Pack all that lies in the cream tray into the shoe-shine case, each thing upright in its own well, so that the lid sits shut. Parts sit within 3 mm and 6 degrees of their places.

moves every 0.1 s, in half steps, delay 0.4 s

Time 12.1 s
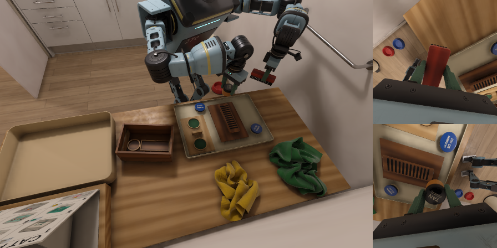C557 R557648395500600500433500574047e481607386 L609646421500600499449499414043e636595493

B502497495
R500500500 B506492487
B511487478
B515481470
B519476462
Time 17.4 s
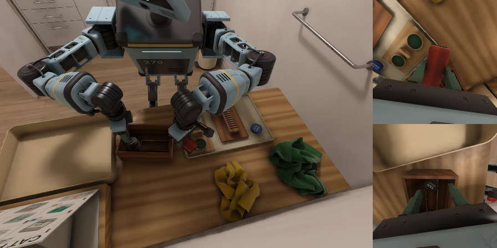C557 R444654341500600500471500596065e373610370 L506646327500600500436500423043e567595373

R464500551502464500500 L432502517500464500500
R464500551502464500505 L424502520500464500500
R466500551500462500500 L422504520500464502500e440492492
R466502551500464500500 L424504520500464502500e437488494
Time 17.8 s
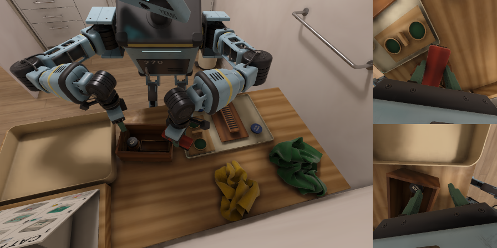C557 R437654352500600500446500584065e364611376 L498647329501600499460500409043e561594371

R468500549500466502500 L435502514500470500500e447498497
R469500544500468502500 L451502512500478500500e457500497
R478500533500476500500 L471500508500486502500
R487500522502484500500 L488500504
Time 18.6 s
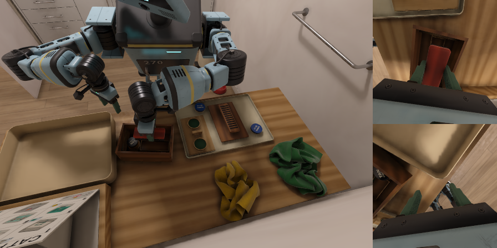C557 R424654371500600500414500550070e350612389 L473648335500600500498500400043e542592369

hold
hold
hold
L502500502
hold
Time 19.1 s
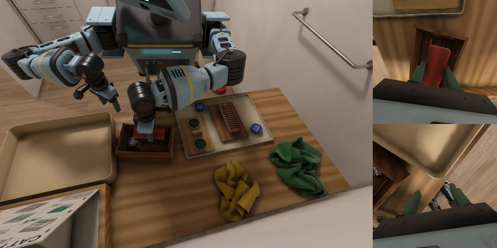C557 R424654371500600501413499550070e350612390 L473648334500600500498500400043e542592369

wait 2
L502506498
L504518499
L506538499
L504556499
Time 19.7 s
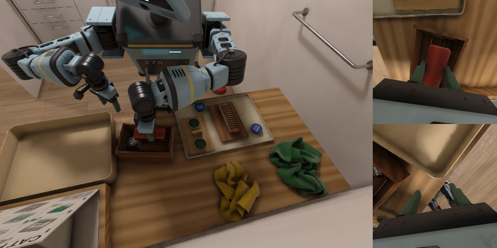C557 R424654371500600501413499550070e350612390 L474648335500600500498500400043e542592369

L502564500
L500562500498500502500
L500544500
L500524500
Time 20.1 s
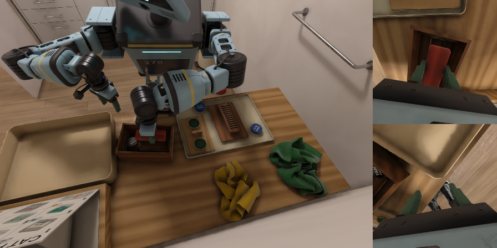C557 R424654371500600501413499550070e350612390 L475656334500600500498500400043e543596368

L500510500
hold
hold
hold
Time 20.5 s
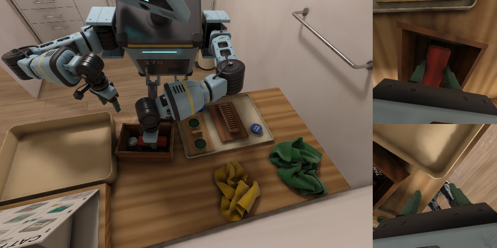C557 R424654371500600501413499550070e350612390 L475665334499600500498500400043e544601367

L502500502
L504500501
L506506499
L506514499
L504522501
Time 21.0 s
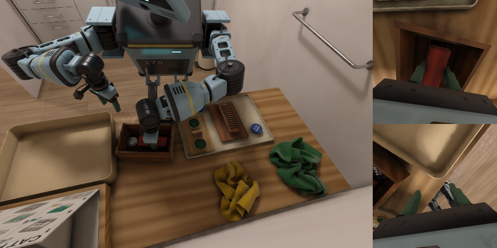C557 R424654371500600501413499550070e350612390 L475666334499600500498500400043e544602367

L502524502
L500516500
L500508500500498500515
L500504500
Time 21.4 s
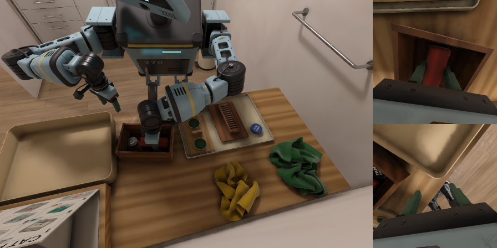C557 R424654371500600501413499550070e350612390 L476669334499600500498500400043e545603367

L500504500
hold
hold
hold
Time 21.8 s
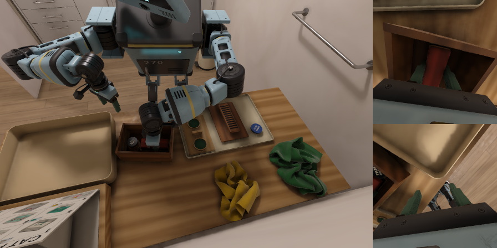C557 R424654371500600501413499550070e350612390 L476672334499600500499500400043e545605367

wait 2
R500500500500494500500 L500488500
R500500500500488500500 L500474500
R500498500500482500500 L500452500
R500500500500474500500e502494500 L502436500
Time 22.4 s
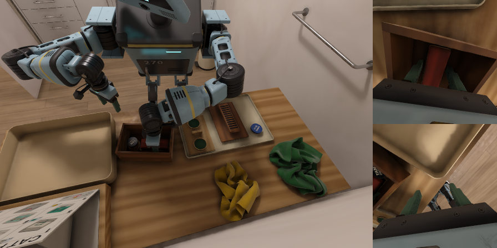C557 R424654371500600501413499550070e350612390 L476672334499600500499500400058e545605367

R500500500498468500500 L512430498500502498500
R502500500498468500500 L526436497502506498500
R512500496500474500500 L552456493502510500500
R525500491500482500500 L577474490500514502503e570482513
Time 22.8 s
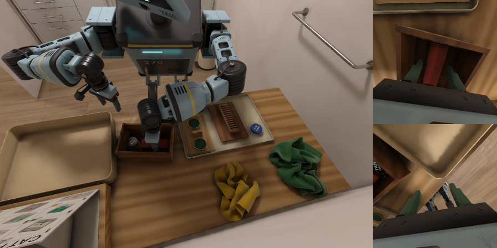C557 R424654371500600501407499537070e350612390 L476662334499600499499499400058e546600368

R552500481500492500500 L597490489500516500500
R575500474 L605496488500518500504
R593500470 L609500488502518500500
R601498467500500500500e596492429 L610500490502518500500
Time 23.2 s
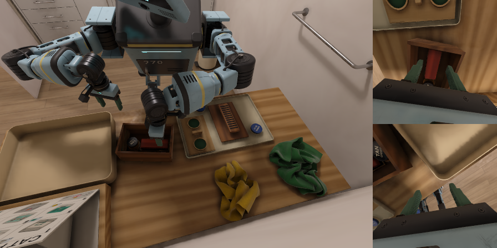C557 R426654370500600500402500518070e352612387 L487652333499600500492500400059e555594370

R605498466e601492437 L608500490500520500500
R607500466e600492447 L610500490500520500503
R604500464 L609500488500518500500
R604498464 L609498488500518498500
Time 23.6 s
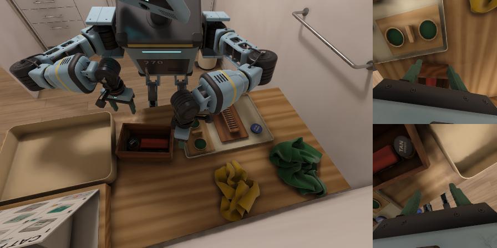C557 R445654364499600500401499517070e370611372 L511651331499600500478500402063e574595375

R605500466 L610500490502518498500
R604498464 L607498488500518500503e549504538
R606500464 L605500488500518500500e545504539
R603500467 L599498489500518500500e537502534
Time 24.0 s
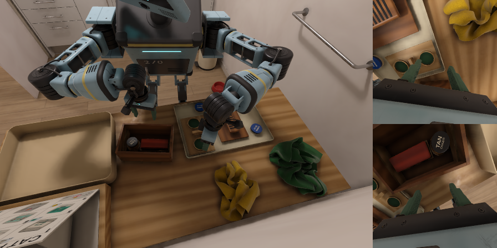C557 R469654357499600500401499517070e393610362 L535651329500600500464500407066e589597384

R589500470 L582500491500514500500e527508525
R569500475 L558500495500510500500e518506518
R542500484 L530500498500506498500
R519498491 L510498499500502498500
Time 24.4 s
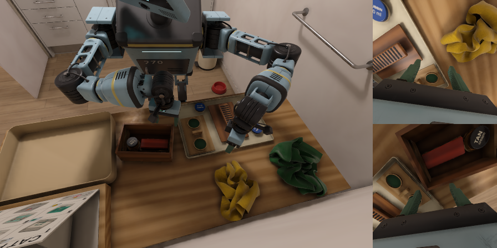C557 R492654349499600500401499517070e416609359 L558651327499600500452500412069e599598392

R505500495500500498500
hold
L500500500
hold
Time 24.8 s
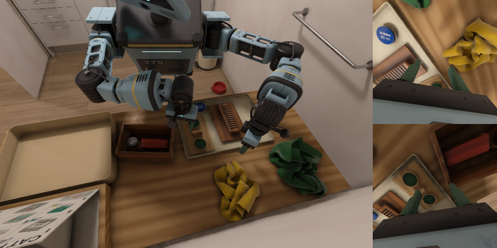C557 R503654346499600500401499517070e428608360 L566651326500600500447500415069e602599395

B500501501
B499502509
B499504524
B499507540
B498510553
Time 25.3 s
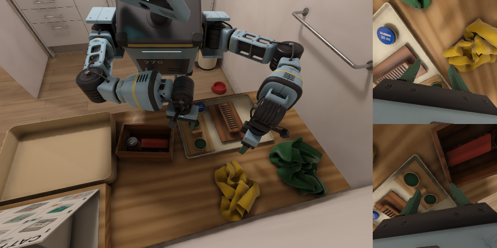C557 R503654346500600500401500517070e428608360 L566651326500600500447500415069e601599394

B498512563
B498513567
B498512566
B498511562
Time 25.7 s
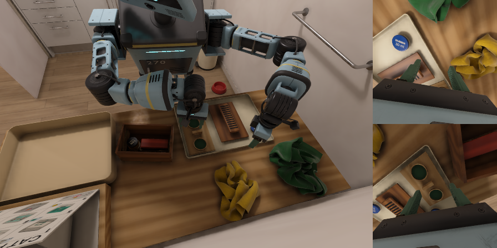C557 R519654350500600500400500506070e442608356 L584651338500600500457500410069e611599410

B498510553
B498508540
B499504524
hold
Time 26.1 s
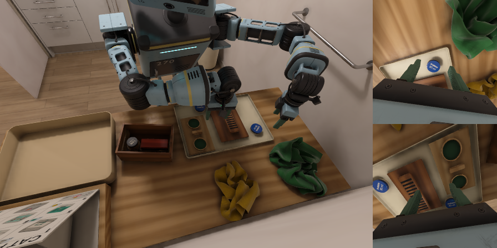C557 R547654362500600500401500486070e470608353 L613651364500600500476500403069e625599439

hold
hold
hold
hold
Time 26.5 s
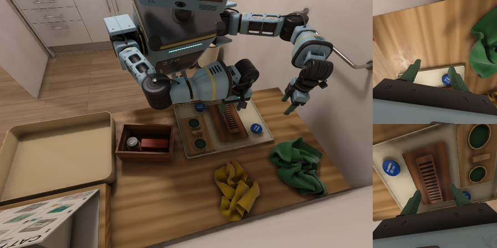C557 R557654369500600500403500478070e482608354 L623651376500600500484500401069e629599452

hold
hold
R507518505
R515536508500498500500
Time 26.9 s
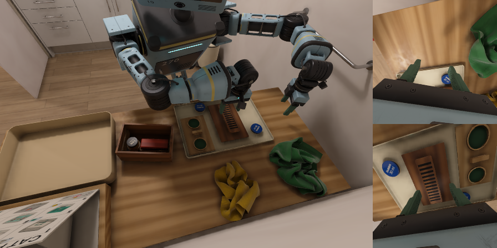C557 R556654369500600500402500478070e481608354 L622651375500600500484500401069e629599452

R517542510
R513536508500498500500
R507520505
hold
hold
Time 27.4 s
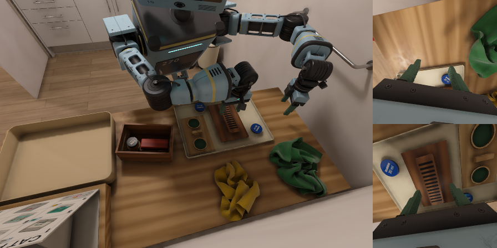C557 R558659370500600500403500477070e484612355 L623651375500600500484500401069e629599452

R500510498
R502520498
R502534498
R500544500
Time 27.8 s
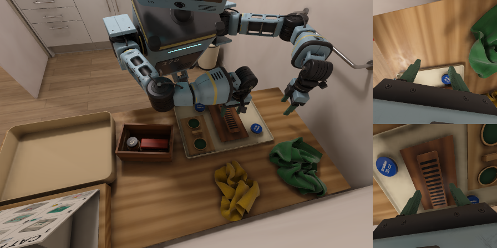C557 R560663371500600500403500477070e484613355 L622651375500600500484500401069e629599452

R500540500500498500500
R500528500500498500472
R500518500
R500508500
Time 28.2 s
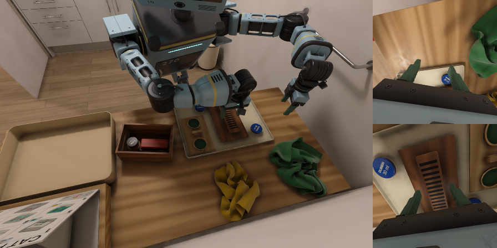C557 R560668371500600500403500477070e484617356 L623651375500600500484500401069e629599452

hold
hold
hold
hold
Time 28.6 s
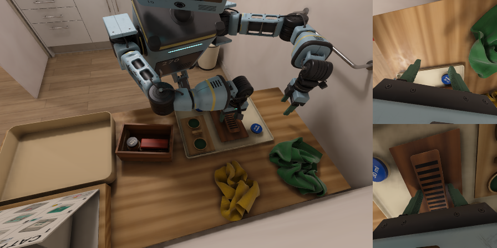C557 R560674371500600500403500476055e484620356 L623651375500600500484500401069e629599452

R500490500498500500490
R498476500e500480498
R494454499500498500500e495468495
R483440496502496500500 L498500500500498500500
R462438489500488500500 L489504495
R439444484500480500500 L478510487
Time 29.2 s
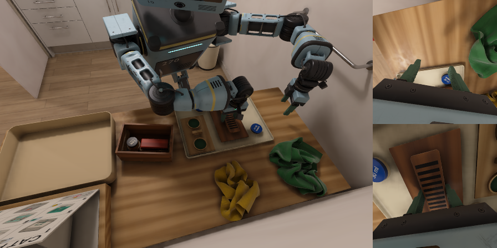C557 R560673371500600500403499476050e484618356 L623651375500600500484500401069e629599452

R418452476500472500500 L456518473
R406460472500468502500 L437526462
R401462470500468502500e409484467 L421532454
R399464471500466500500e402478472 L415536450
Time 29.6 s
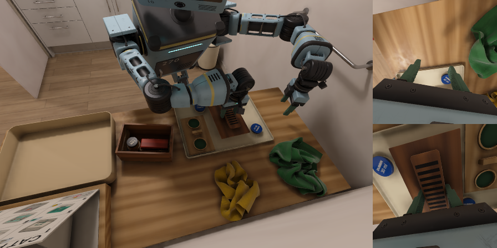C557 R554661369500600500405500469050e477612351 L621652375500600500485500401069e628599450

R397470471500466500500 L419534454
R397478469500466502500 L432528460
R395490469500464502500 L454518472
R395496469500464500500 L476510485
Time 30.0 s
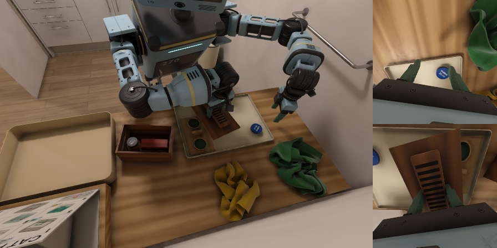C557 R534652363500600500415500448050e457608344 L607658366500600500485500401069e623602438

R393498469500464502500 L489504495
R393498467498464502500e393502516
R395498467498466500500e392500524 L500500500
R395498469500466500500e395502532
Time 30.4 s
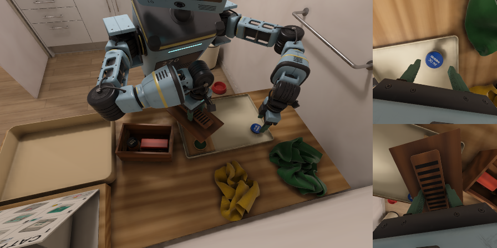C557 R511648356500600500432500427050e434609341 L594663358500600501485500401069e618604430

R395500469500464502500
R395498469500464500500
R395498467500464500500
R395498467498464502500
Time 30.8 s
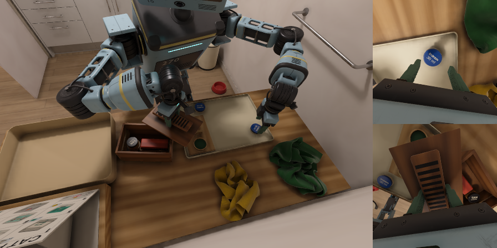C557 R488648348500600499454499411050e409610346 L593663358500600500485500401069e618604430

R403498470498468502500
R414498475500470500500
R435498480500478500500
R458498487498486500500
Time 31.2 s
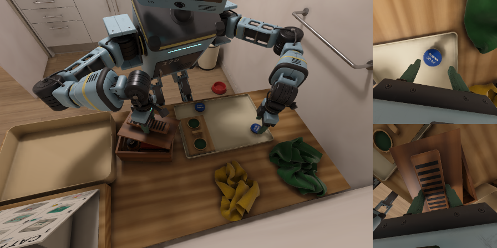C557 R464648341500600499480499402050e388612358 L593663358500600500485500401069e618604430

R483498494
R496498499500498502500
hold
hold
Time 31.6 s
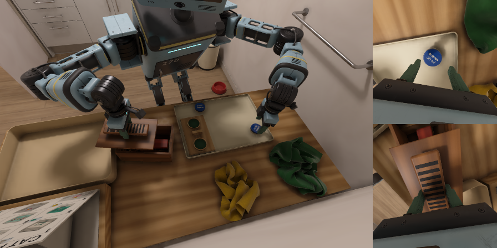C557 R447648336500600499499499400050e378612367 L593663358500600500485500401069e618604430

hold
hold
hold
L498500498
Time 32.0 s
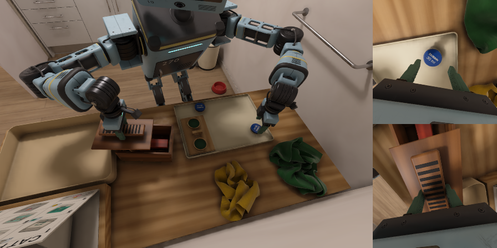C557 R446648336500600499501499400050e378612367 L593663358500600500485500401069e618604430

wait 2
L500500502500500498500
hold
L502504502
L506512503
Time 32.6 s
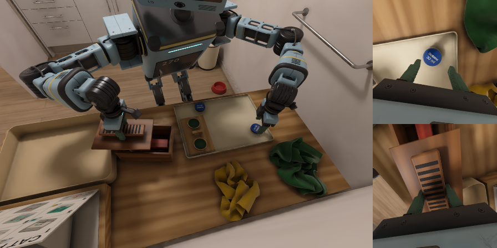C557 R446648336500600499501499400050e378612367 L593663357500600500485500401069e617604430

L509528507
L511542509e507516507
L509544509e507516509
L505536505498500502500e504514503
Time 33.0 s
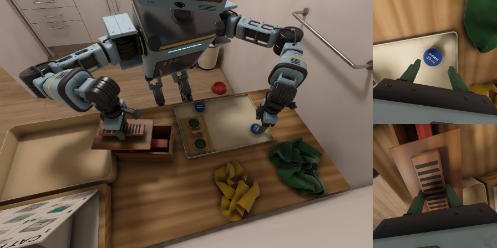C557 R446648336500600499501499400050e378612367 L593664358501600500485500401069e618604430

L502524502498500502478
L500512500500500500500
L500504500
hold
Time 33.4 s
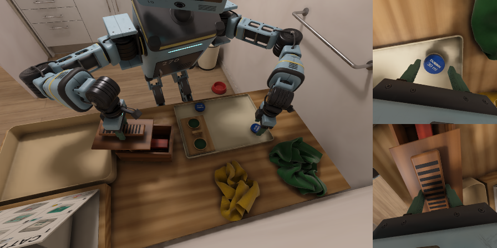C557 R446648336500600499501499400050e378612367 L595672359501600500485500401069e619608431

hold
L500502502500500500493
hold
hold
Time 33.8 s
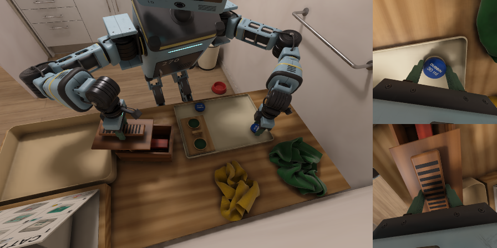C557 R446648336500600499501499400050e378612367 L595675359500600500485500401053e619608431

R502498500500496500500 L500490500
R502498500500490500500 L496478501500502500500
R500498500500480500500 L482464500500506500500
R498498500500472500500 L464458503500510500500
R498498500500470500500e496494502 L436464506500518500500
R500498500500470500500 L412478509500526500500
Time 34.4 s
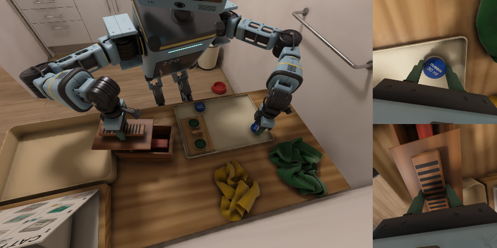C557 R446648335500600499505499400050e378612367 L595673359500600500484500401053e619607432

R500498500498476500500 L399488511500530500500
R500500500498484500500 L393490512500532500500
L391492512500534502500e463490460
L391492512500534502500e456490457
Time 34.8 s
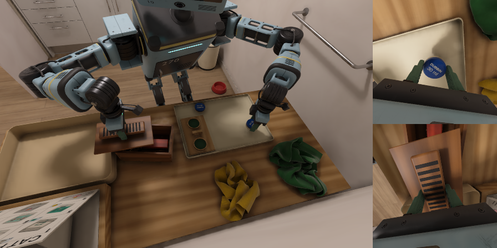C557 R446648335500600499527499404050e378611367 L582666361500600500471500404053e617604429

L391494512500532500500e452494456
L391496512500532500500e446496455
L391498512500532502500e440494455
L393498512500532502500e438498458
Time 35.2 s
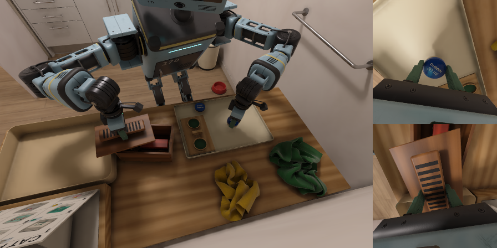C557 R446648335500600499534499406050e377611367 L558664363500600500448500415053e609602420

L401508513500530500500e436506460
R500500502 L413516511500526500500e441512465
L438516506500518502500e457506477
L464520505500512502500e476514487
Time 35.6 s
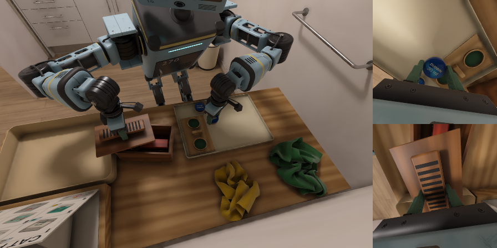C557 R446648335500600498533498406050e377611367 L534663365500600500429500430053e596601410

L486512502e491508495
L496506501e498506498
Le500502500
hold
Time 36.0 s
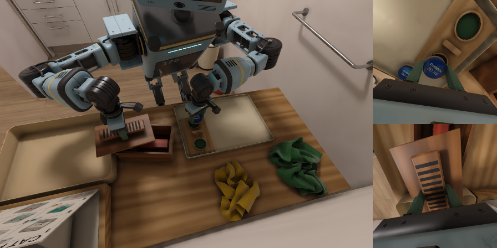C557 R446648336500600498533499406050e377611367 L520667367500600500419500441053e586603404

hold
hold
L500500498
L499502496
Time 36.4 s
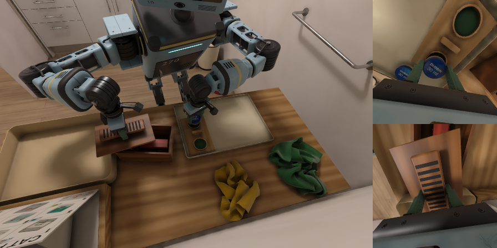C557 R446648336500600498533499406050e377611367 L519668367500600500419500442053e586604404

L498508496
L498516496
L498522498
L500524500
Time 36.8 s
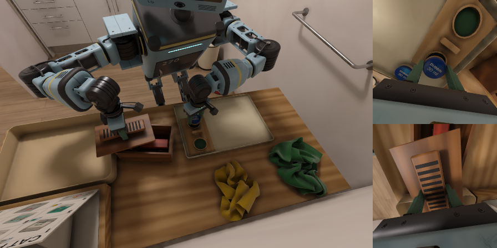C557 R446648336500600499533499406050e377611367 L519668366500600500419500442053e585604404

L500518500
L500510500500498500514
hold
L502502500
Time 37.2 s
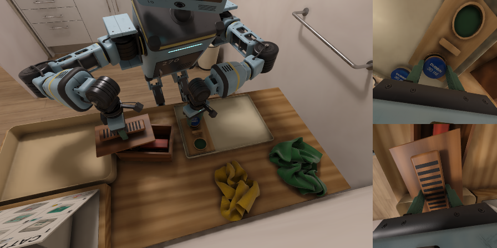C557 R446648336500600499533499406050e377611367 L519672366500600500419500442053e585607403

hold
hold
hold
hold
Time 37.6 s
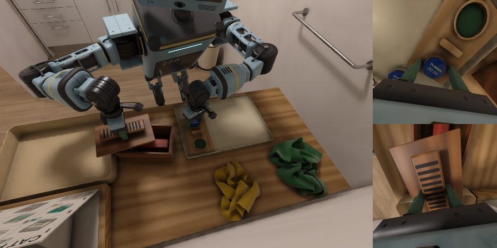C557 R446648336500600498533499406050e377611367 L519674366500600500419500441067e585607403

hold
L500490502
L501478506498502500500
R500498500 L507466519500504500500
L513462537500506500500
L522468562500510500500
L531480581502512498503
